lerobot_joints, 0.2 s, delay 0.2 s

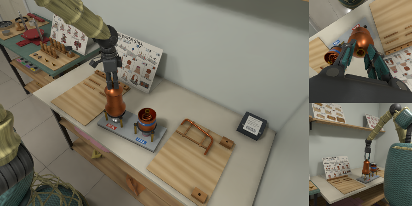R joints 164 -9 -5 124 15 -42 37, 584 -221 301, 0 1 -100, 78 63 0, 35. Torso joints 590. Base. Camera 30 -694 913, 63 28 -72, 46 -89 5
{"j1.pos": 164.4, "j2.pos": -8.7, "j3.pos": -5.5, "j4.pos": 123.8, "j5.pos": 15.1, "j6.pos": -42.4, "j7.pos": 36.7, "grip.pos": 31, "t1.pos": 590.2, "forward.pos": 0.0, "left.pos": 0.0, "turn_left.pos": 0.0}

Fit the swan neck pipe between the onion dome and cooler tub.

{"j1.pos": 166.0, "j2.pos": -8.9, "j3.pos": -5.8, "j4.pos": 123.0, "j5.pos": 14.6, "j6.pos": -44.9, "j7.pos": 37.0, "grip.pos": 31, "t1.pos": 590.3, "forward.pos": 0.0, "left.pos": 0.1, "turn_left.pos": 0.0}
